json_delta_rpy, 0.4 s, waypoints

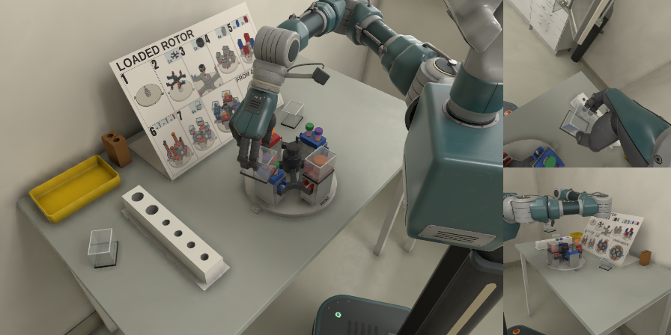R 393 -44 1007, 0 0 -100, 26 96 0, 41, tips 15 19 124, 23 75 125, 6 75 125, -10 43 56, -22 42 51. Base. Camera 263 551 1583, 17 -69 -71, -97 -23 -1

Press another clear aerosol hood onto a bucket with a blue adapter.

{"arm": {"position": {"x": -11.2, "y": -74.3, "z": -13.1}, "rotation": {"roll": -0.3, "pitch": 0.3, "yaw": -14.0}, "grip": 0.27, "thumb": {"thumb_x": 2.0, "thumb_y": 22.9, "thumb_z": -5.1}, "index": {"index_x": -1.1, "index_y": -11.6, "index_z": -2.1}, "middle": {"middle_x": -0.3, "middle_y": -10.7, "middle_z": -2.9}, "ring": {"ring_x": -0.1, "ring_y": 0.2, "ring_z": -0.1}, "little": {"little_x": 0.7, "little_y": -0.8, "little_z": 0.7}}, "base": {"forward": 0.0, "left": -0.1, "turn_left": 0.0}}
